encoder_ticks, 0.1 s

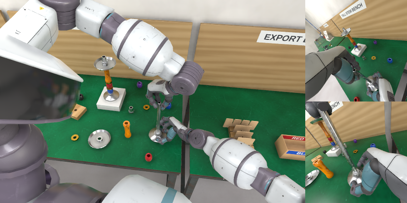R joints 74 50 -87 102 99 -14 19, 606 -21 21, -28 72 -64, 93 36 0, 38, tips 22 18 143, 22 98 144, 9 54 93. L joints 126 12 -114 107 88 -103 167, 603 -24 235, 1 0 -100, -26 -96 0, 7, tips 22 -43 153, 34 -70 155, 10 -71 155. Torso joints 482. Base. Camera 56 -215 865, 64 26 -73, 39 -92 1
2888,2622,1053,3209,3174,1894,2267,38,22,18,143,22,98,144,9,54,93,3487,2183,756,3269,3054,882,3947,7,22,-43,153,34,-70,155,10,-71,155,482,0,0,2048

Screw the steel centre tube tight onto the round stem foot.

2884,2618,1052,3203,3175,1894,2262,23,17,21,142,21,93,143,9,54,94,3488,2183,755,3272,3045,885,3933,4,21,-47,153,34,-71,154,10,-71,154,482,0,0,2048
